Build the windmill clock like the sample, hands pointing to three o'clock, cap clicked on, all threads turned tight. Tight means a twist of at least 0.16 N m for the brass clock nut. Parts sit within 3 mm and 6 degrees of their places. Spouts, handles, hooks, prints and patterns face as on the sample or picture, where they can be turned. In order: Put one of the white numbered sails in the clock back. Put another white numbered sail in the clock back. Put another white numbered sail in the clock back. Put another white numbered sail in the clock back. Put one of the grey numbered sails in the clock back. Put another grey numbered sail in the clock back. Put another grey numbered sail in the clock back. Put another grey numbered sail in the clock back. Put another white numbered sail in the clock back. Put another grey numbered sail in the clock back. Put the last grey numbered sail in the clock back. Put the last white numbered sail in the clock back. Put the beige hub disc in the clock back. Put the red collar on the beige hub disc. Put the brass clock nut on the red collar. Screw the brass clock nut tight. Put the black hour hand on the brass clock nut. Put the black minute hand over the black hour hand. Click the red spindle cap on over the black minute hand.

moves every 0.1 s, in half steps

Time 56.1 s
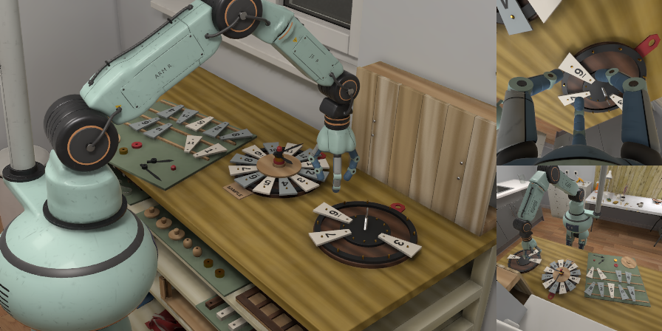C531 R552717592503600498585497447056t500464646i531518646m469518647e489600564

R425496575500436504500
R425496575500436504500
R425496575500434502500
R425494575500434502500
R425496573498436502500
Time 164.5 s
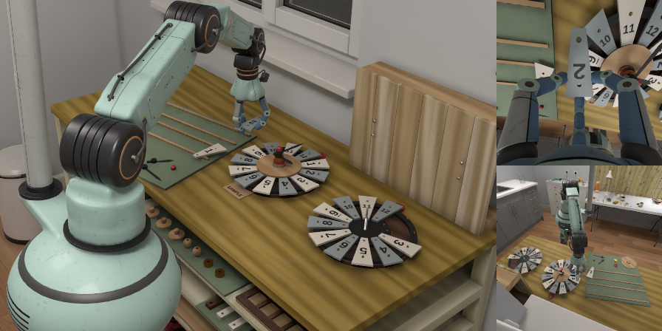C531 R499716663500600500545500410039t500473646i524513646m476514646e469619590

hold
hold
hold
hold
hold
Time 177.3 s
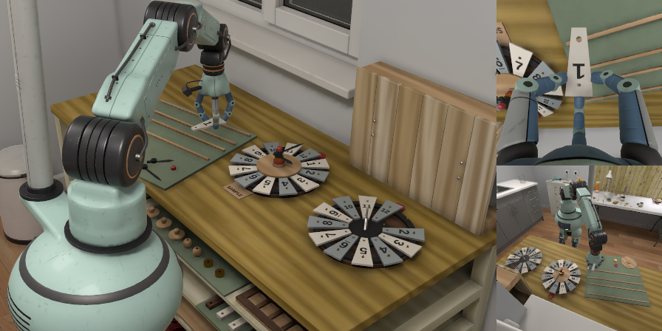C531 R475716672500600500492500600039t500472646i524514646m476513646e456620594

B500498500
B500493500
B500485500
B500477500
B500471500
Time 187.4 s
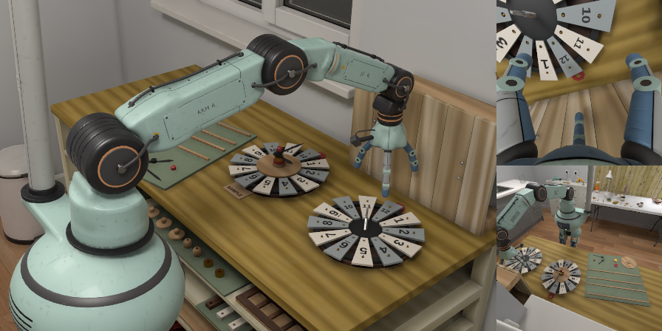C531 R585717599505600501519498598142t500418646i571541647m429541647e511626557

B500533501
B501531501
B501528500
B500523500
B500518500
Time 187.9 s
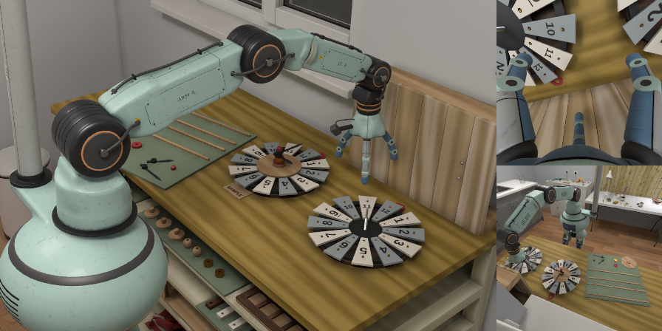C531 R574717614505600501519498598142t500418646i571541647m429541647e501626570

B500512500
B500506500
hold
hold
hold
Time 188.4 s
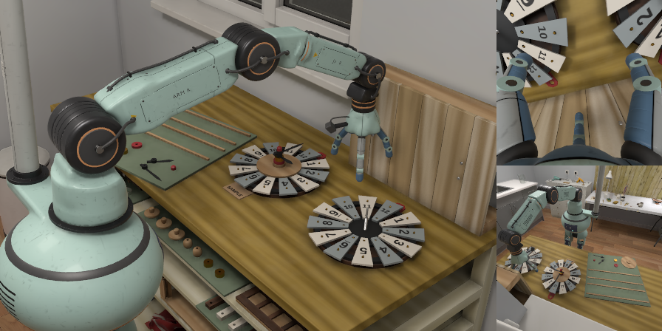C531 R572717616505600501519498598142t500418646i571541647m429541647e499626572

hold
R498498502t500501500i499500500m501500500
R488494504t500513500i490494500m510494500
R474490509m510494500
R445490522t500511500i491495500m509495500
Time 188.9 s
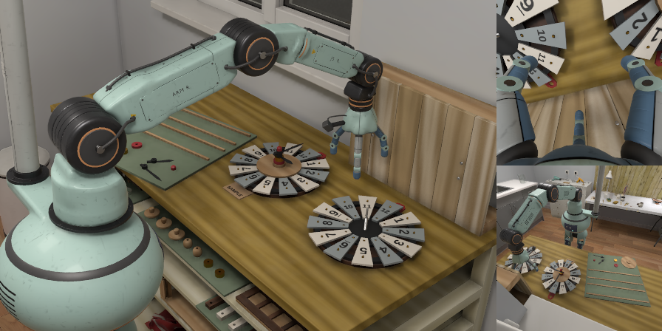C531 R569716617505600501519498598129t500428647i563536647m437536647e497622573

R419494533t500507500i491495499m509495499
R404496538t500505500i491495500m509495500
R400498538500500502500t500505500i491495500m509495500
R400498538t500505500i490494500m510494500
R398500540t500507500i490495500m510494500
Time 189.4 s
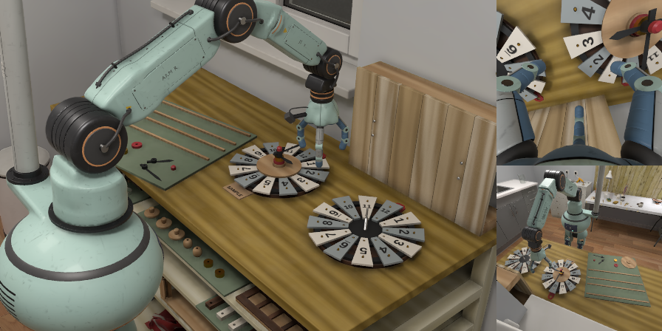C531 R544715627505600501519498598104t500437647i551529647m449529647e485606578

R398500540t500508500i490495500m510494500
R398500540498498502500t500508500i490494499m510494499
R398498540t500508500i490494495m510494495
R398500538500500502500t500508500i490494491m510494491
R400500538t500508500i489493487m512494487
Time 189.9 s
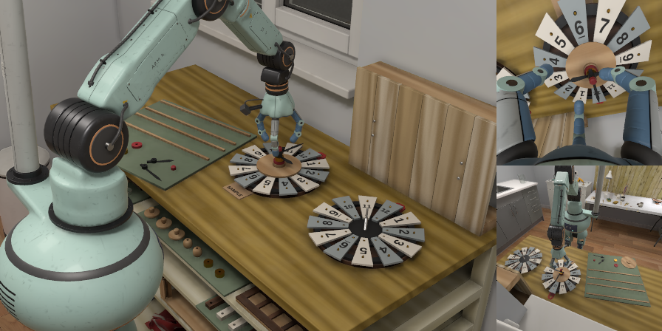C531 R516715638504600501519499598071t500449647i535520643m465520643e472597585

R400500538500500504500t500511494i492495490m508495490
R400500540t500512491i497498494m503498494
R398500540t500512489i498499498m502499498
R398500540t500510493i498499499m502499499
R398500538t500505501i494497498m506497498
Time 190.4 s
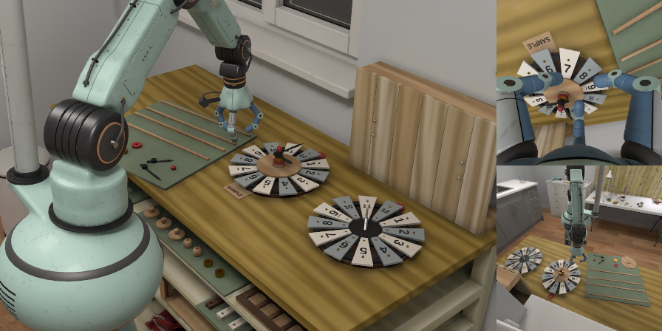C531 R488715649503600500519499598048t500466636i527515633m473515633e458594591

R400500538t500499500i499500500m501500500
R398500540t500500496m499501500
R398500540500498502500t500502495
R398500540t500501499i498498499m502499499
R400500538500500502500t500500501i501500500m499500500
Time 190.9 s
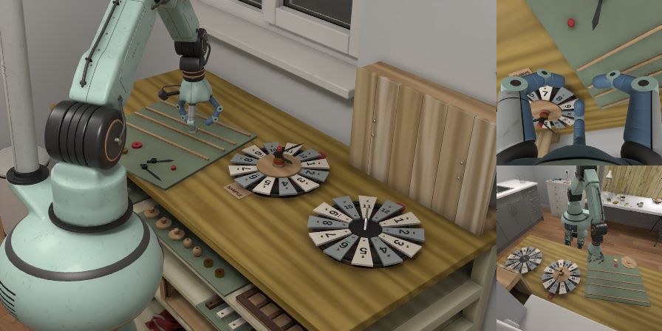C531 R461715660503600500518499598044t500469633i525515632m474515632e444594597

R400500538t500500499i499499499m502499499
R400500538500500502500t500501498i502501501m498501501
R398500540
R400500538500500502500
R400502538
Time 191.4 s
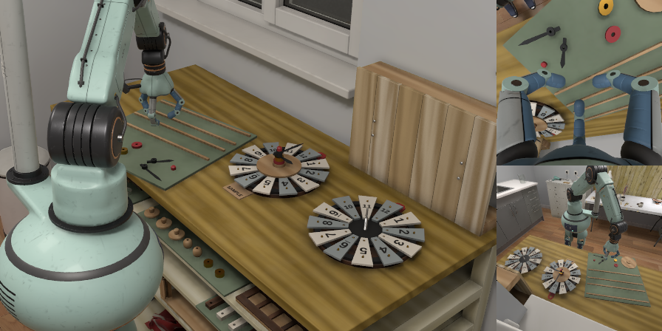C531 R433715670502600500518500598045t500469633i526515633m474515632e430598603

R398500540
R398500538500498502500
R398500538
R398500538
R400502538
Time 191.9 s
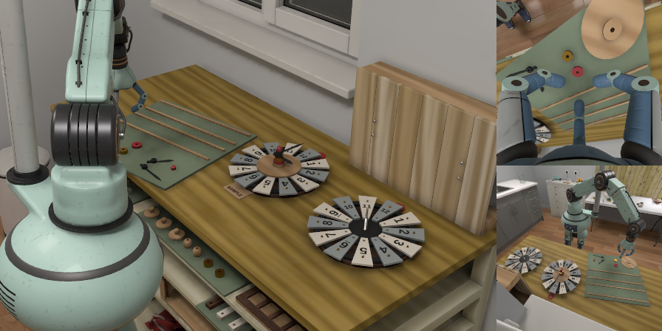C531 R405715681502600499517501598045t500469633i526515633m474515633e415608608

R402508538500500502500
R413530535
R429558527
R457580516502500502500
R482590507
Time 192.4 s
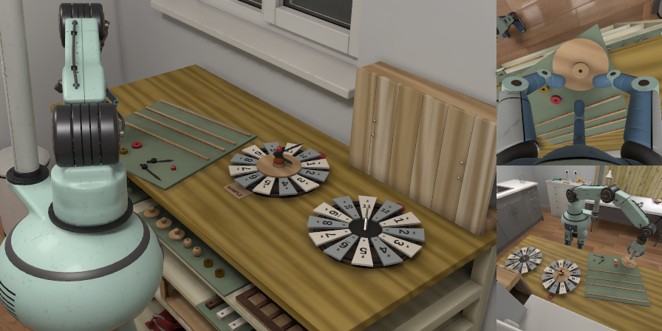C531 R385724689501600499517501598045t500469633i526515633m474515633e403627613

R498572502
R502546500
R502520500
R502506500
hold
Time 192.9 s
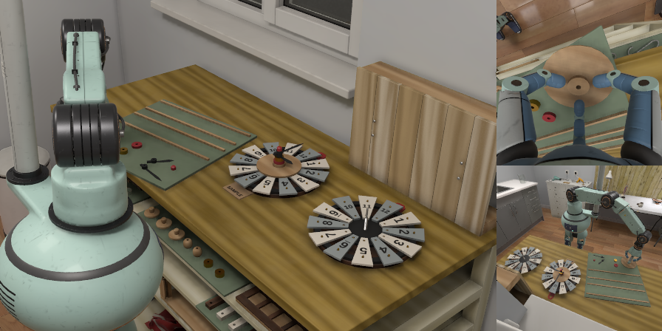C531 R384737690500600499517500598045t500469633i526515633m474515633e403635615

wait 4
R500500498
hold
hold
hold
R506502502
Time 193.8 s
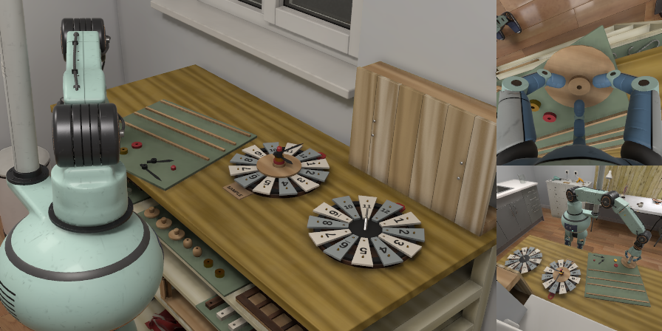C531 R384737689500600500517500598045t500469633i526515633m474515633e403635615

R510504504
R508508502
R502512500
R500516500
R500516500
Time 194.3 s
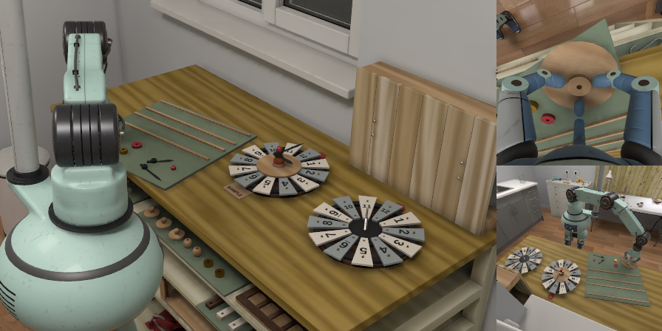C531 R386740690500600499517501598045t500469633i526515633m474515633e403637615

R500512500
hold
R500502500
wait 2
Rt500509500i495498500m504497500
R498500500
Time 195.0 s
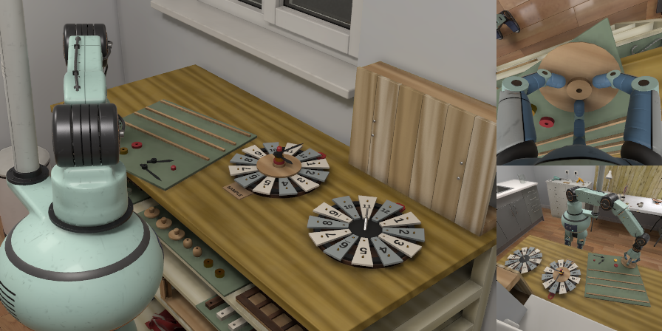C531 R386742690500600500517500598043t500471633i526515633m474515633e403638615

Rt500506500i496498500m504497500
Rt500503500i496497500m504498500
Rt500498499i499499499m502500499
Rt500501499i496498498m504498498
Rt500503497i494497496m506497496
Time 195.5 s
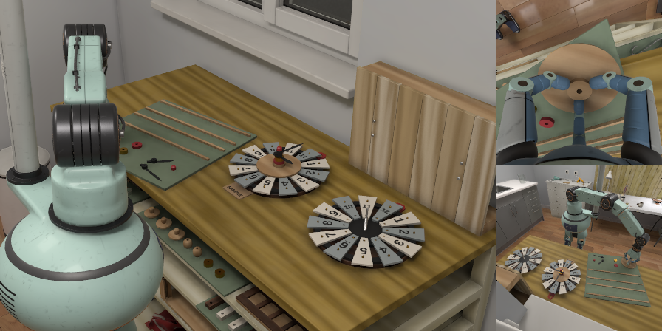C531 R385742690500600500517500598033t500476632i522512632m478513632e403638615

Rt500502499i496498498m503498498
R500500500
hold
hold
hold
R500492500
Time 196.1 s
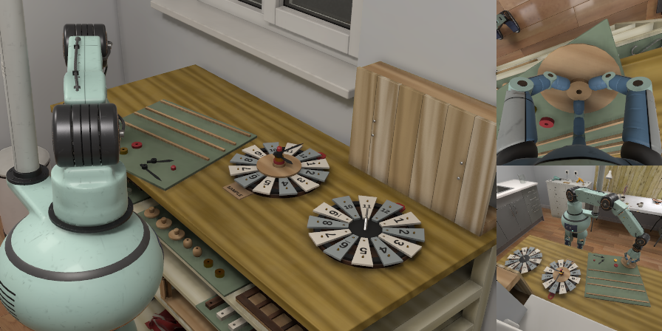C531 R385742690500600500517500598032t500477632i521512632m478512632e403639615

R500476500m503498499
R506452496i498499499
R514424491
R537422477
R564442458i497498499
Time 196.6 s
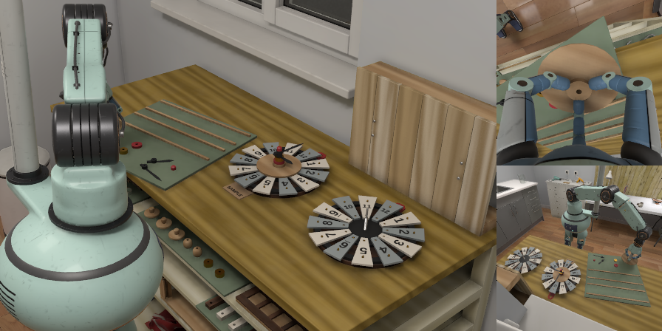C531 R388729688500600500517500598032t500476632i521512632m478512632e406623613

R584466447t500502499m503498498
R592482444m504497498
R596490442t500503499i496498498
R594494440t500503498
R592494442
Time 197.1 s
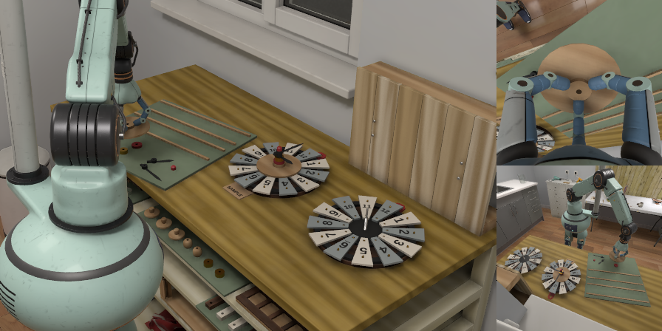C531 R411722673500600500517500598032t500477632i521511632m478511632e420603606

R594492442i496497498
R594492442m505497498
R592494442
R592494442
R594492442
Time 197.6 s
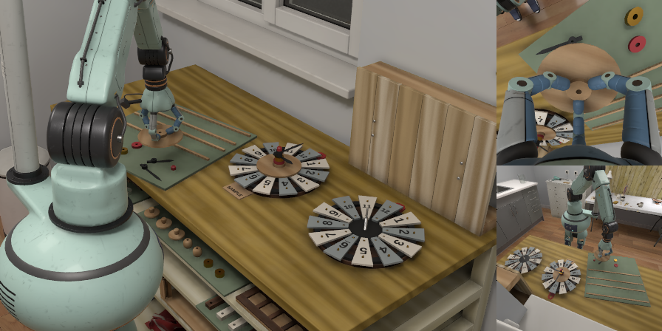C531 R439720655500600500517500598031t500476632i521511632m478511632e435593598

R594492442
R594494442
R594494442
R594492440
R594494440
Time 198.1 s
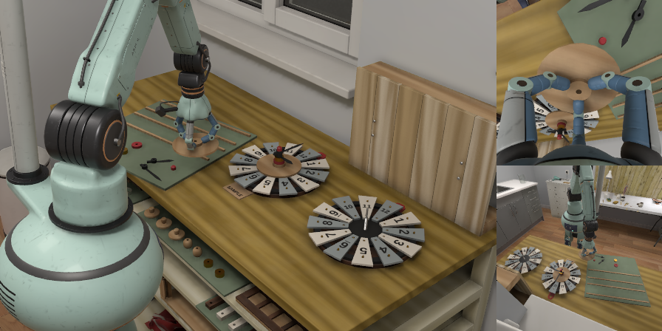C531 R465719639499600500517500598031t500476632i521511632m478511632e449587589

R594494442
R592494442
R594492442
R594492440
R592492440
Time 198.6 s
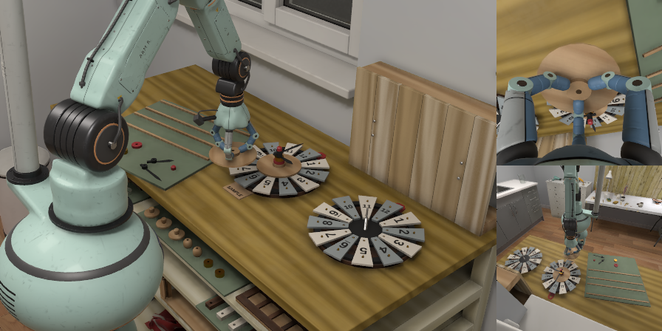C531 R491717622499600500517500598031t500476632i521511632m478511632e462584579

R594494440m504496498
R594494442
R594494442
R594494440
R594492442
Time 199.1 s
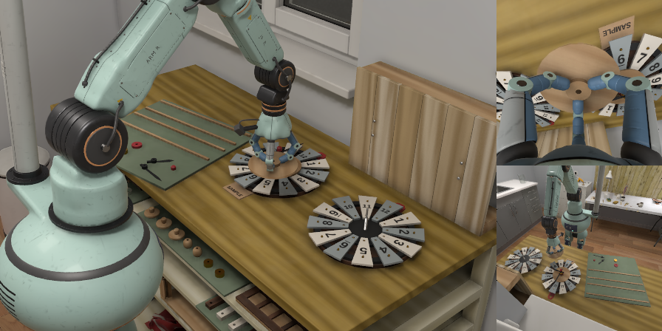C531 R516715606499600500517500598032t500476632i520511632m478510632e475586569

R592492442
R594494440
R592494442
R592492442
R592494442
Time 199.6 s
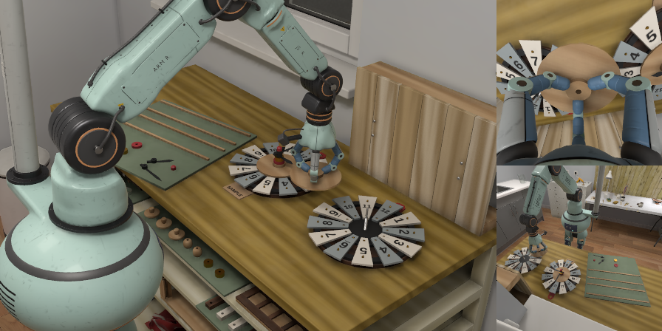C531 R542713590499600500517500598032t500476632i520511632m478510632e486591560

R594494440
R594494440
R588506443
R578530451
R555542466
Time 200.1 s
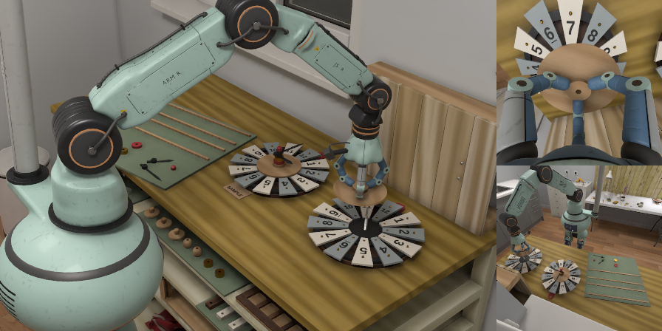C531 R564713575499600500517500598031t500476632i520511632m478510632e499603552

R527540485
R504528498
R498514500
hold
R500500500
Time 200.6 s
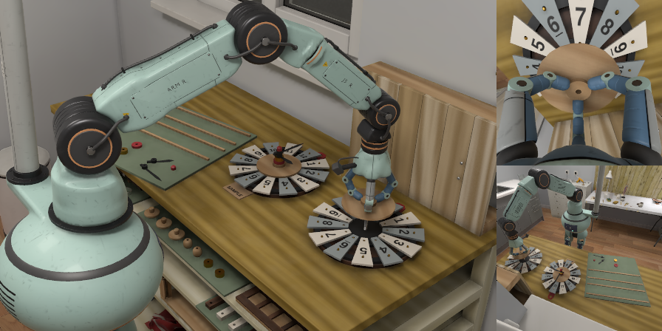C531 R569721572500600500517500598031t500476632i520511632m478510632e502608551

hold
R500502502
R500508500498500500500
R500512500
R500512500
R500510500i498498499m505497497
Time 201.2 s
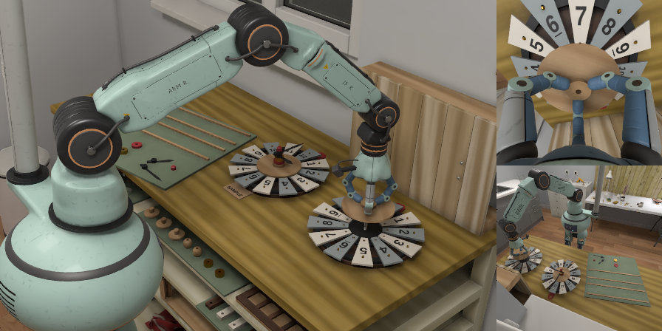C531 R569723572500600499517501598031t500476632i520511632m478510632e502610552

R500510500
R500514500
R500520500
R500524500
R498528500
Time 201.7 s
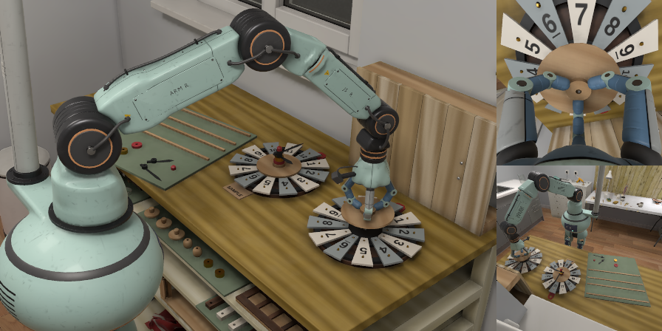C531 R569728572500600499517501598032t500476632i521510632m478511632e504613552

R498528500
R500530500
R502528500
R500526500
R500522500
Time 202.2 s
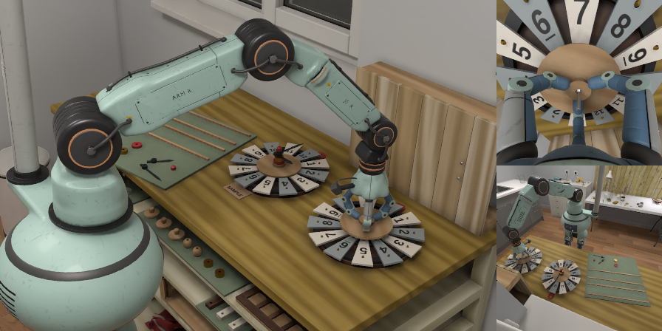C531 R569736572500600499517501598032t500476632i521510632m478511632e506618553

R500514500
R500506500
hold
R500502500
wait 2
Rt500502499i498499499m502498499
R500500500t500500501i499500500m501500500
Rt500498500i502501500m498501500
Rt500497500m498501500
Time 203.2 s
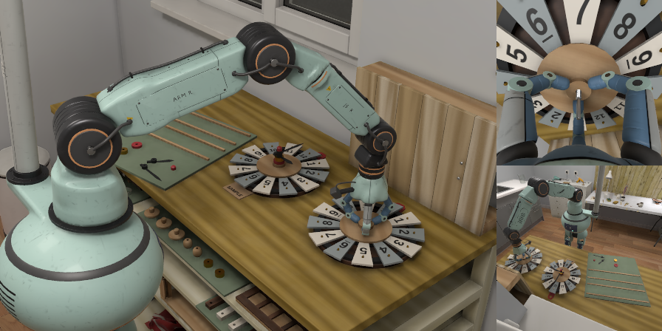C531 R569738572500600499517501598034t500475632i522511632m477511632e506619553

Ri502501500
hold
R500492500
R500478500
R500452500i501501500m500501500
R500424500i501502501
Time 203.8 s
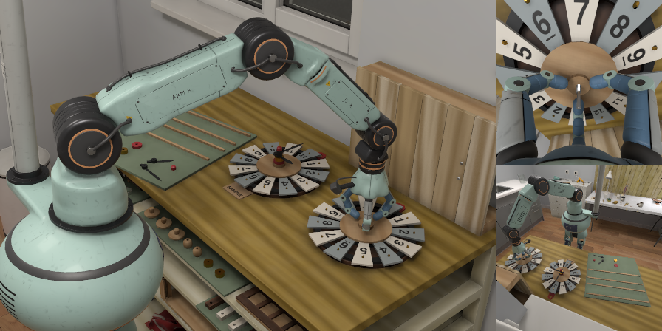C531 R569734572500600499517501598037t500473632i523512632m476512632e505615553

R490412508t500500501m500502501
R473416519t500500501
R453440534
R430474549
R418498559
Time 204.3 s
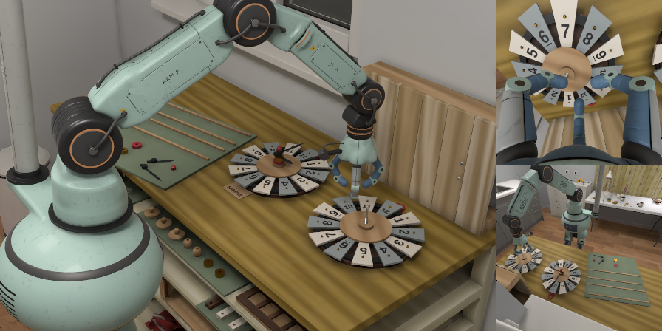C531 R559715579500600499517501598039t500473633i524513633m476514633e495599555

R416506561
R414510561
R412512561
R414510561
R414510561
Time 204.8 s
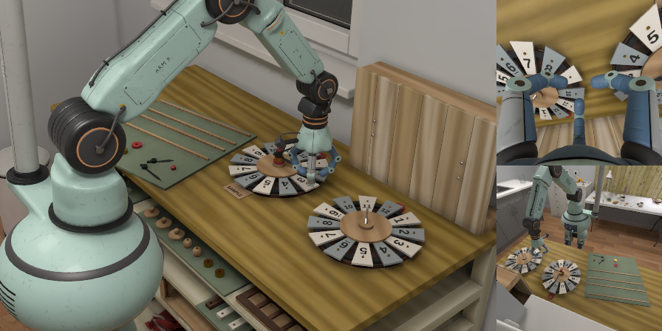C531 R536718596500600499517501598039t500473633i524513633m476514633e485592565

R414508561
R416508559
R416510561
R414510561
R414510561
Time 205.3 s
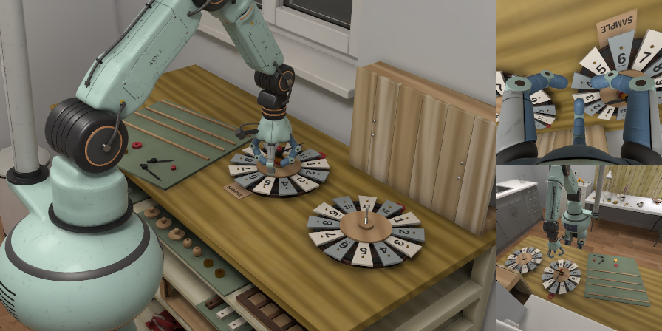C531 R512720613500600498518502598039t500473633i524513633m476514633e474590575

R414508561
R414510559
R412510561
R414510561
R416510561
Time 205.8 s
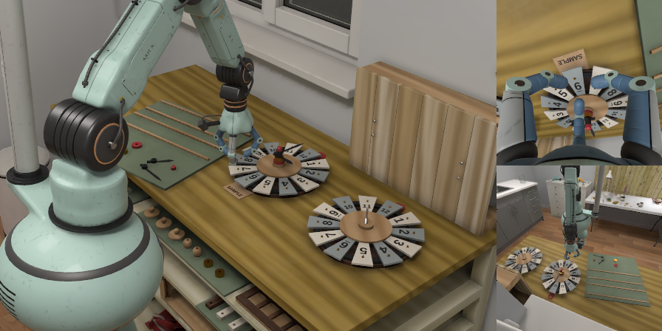C531 R488723629500600498518502598039t500473633i524513633m476514633e462590586

R414510561
R414510561
R414508561
R414510561502500502500
R414510559
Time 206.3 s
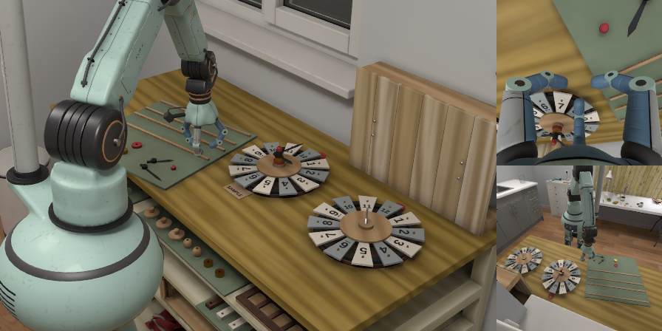C531 R465725646500600499518501598039t500473633i524513633m476514633e449595596

R416510559
R414510561
R414510561
R414508559502500500500
R414510559
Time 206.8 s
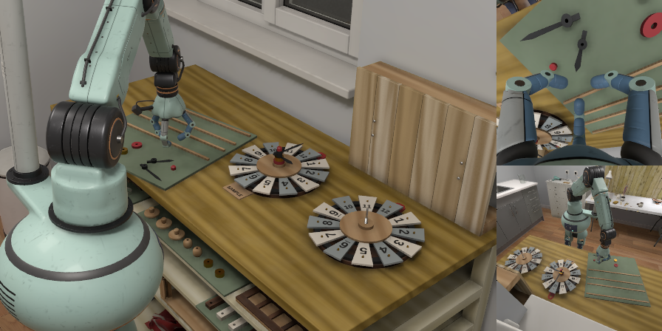C531 R441728663500600499518501598039t500473633i524513633m476514633e436602604

R414510561
R414510561
R418516559
R424530553
R444538538
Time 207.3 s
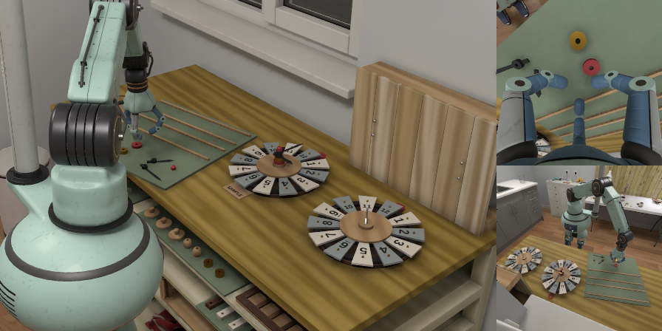C531 R419733679500600499518501598039t500473633i524513633m476514633e422616612

R473538519
R494526506
R500512500
hold
hold
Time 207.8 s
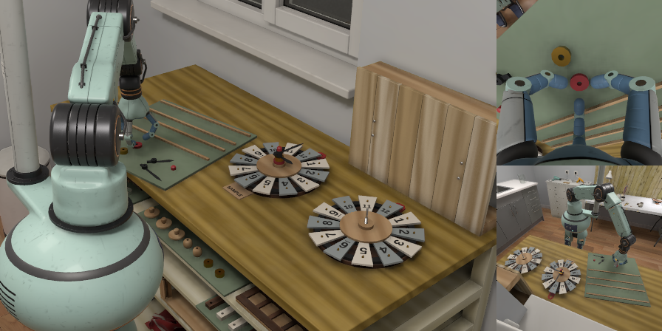C531 R415738681500600499518501598039t500473633i524513633m476514633e420622614

hold
R502510500
R502520502
R500522502
R500518500
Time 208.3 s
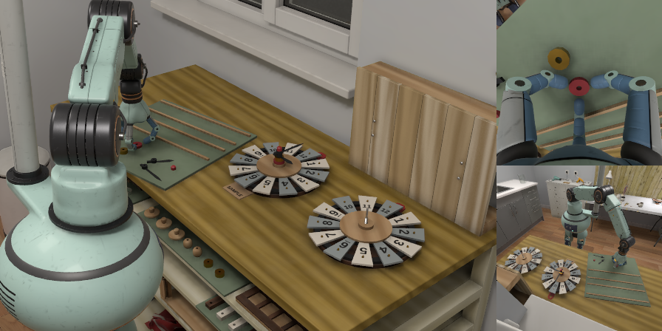C531 R415742681500600499518501598039t500473633i524513633m476514633e420624615

R500510500
R500506500
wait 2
Rt500505500i495498500m504497500
R500502498
Rt500505500m504498500
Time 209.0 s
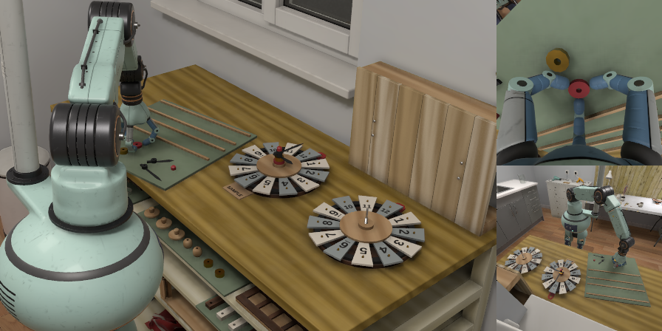C531 R415743681500600500517500598032t500476633i521512632m479512632e420625615

Rt500503500i496497500m504498500
Rt500503500i497498500m504498500
Rt500498500i499499500m501500500
Rt500500498i497498498m503498498
Rt500501498i496498497m504498497
Rt500504498i495497497m505497497
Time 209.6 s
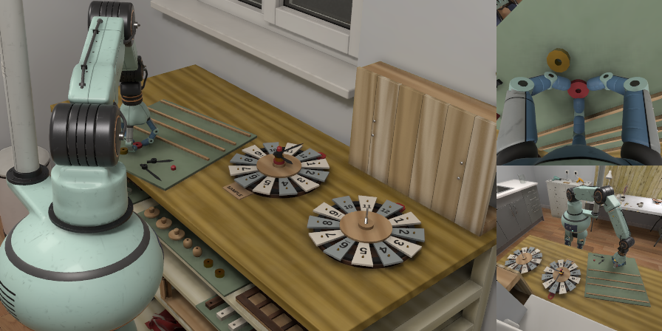C531 R415743681500600500518500598028t500477632i518510632m481511632e420625615

Rm504498498
hold
hold
R500492500
R500478500m504497498
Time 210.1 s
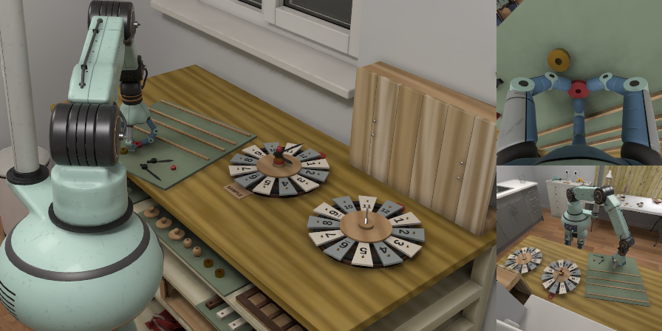C531 R415742681500600500518500598026t500478632i518510632m481510632e420625615

R506452496
R514426491
R533422477
R560440460
R578464447
